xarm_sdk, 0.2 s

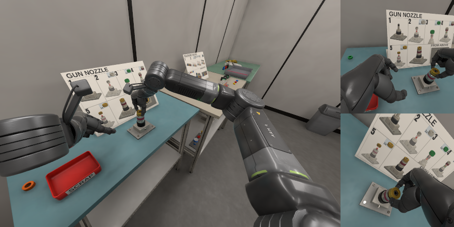R 590 -160 117, 0 -1 -100, 95 31 -1, 14, tips 16 26 124, 15 67 126, 7 44 69, -9 40 61, -20 39 55. L 498 -14 157, 30 -60 -74, -89 -45 0, 35, tips 15 -12 124, 15 -81 125, 6 -44 74, -10 -41 66, -22 -39 59. Base. Camera 151 -46 438, 68 -44 -59, -49 -87 8
right.set_servo_cartesian([590.3, -159.8, 117.1, -179.7, 0.3, 107.8])
right.set_gripper_position(124)
right.move_thumb(16.4, 26.3, 124.3)
right.move_index(14.8, 66.7, 125.6)
right.move_middle(6.6, 43.8, 69.0)
right.move_ring(-9.4, 40.3, 60.9)
right.move_little(-20.3, 38.9, 54.6)
left.set_servo_cartesian([498.1, -14.0, 157.0, -180.0, -42.1, -63.0])
left.set_gripper_position(311)
left.move_thumb(15.3, -12.3, 124.1)
left.move_index(15.3, -81.2, 125.1)
left.move_middle(6.3, -43.7, 74.4)
left.move_ring(-9.8, -40.7, 66.1)
left.move_little(-21.6, -38.8, 59.2)
base.move(0.0, 0.0, 0.0)

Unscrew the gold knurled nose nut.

right.set_servo_cartesian([590.6, -160.3, 116.5, -179.6, 0.2, 135.0])
right.set_gripper_position(4)
right.move_thumb(15.2, 38.0, 121.3)
right.move_index(17.1, 51.4, 121.5)
right.move_middle(6.6, 43.8, 67.0)
right.move_ring(-9.5, 40.4, 58.6)
right.move_little(-20.4, 39.0, 53.3)
left.set_servo_cartesian([498.3, -13.9, 157.1, -180.0, -42.1, -63.0])
left.move_thumb(15.4, -12.2, 124.1)
left.move_index(15.6, -81.1, 124.8)
left.move_middle(6.3, -43.6, 73.7)
left.move_ring(-9.9, -40.3, 65.7)
left.move_little(-21.3, -38.8, 59.5)
base.move(0.1, 0.0, 0.0)
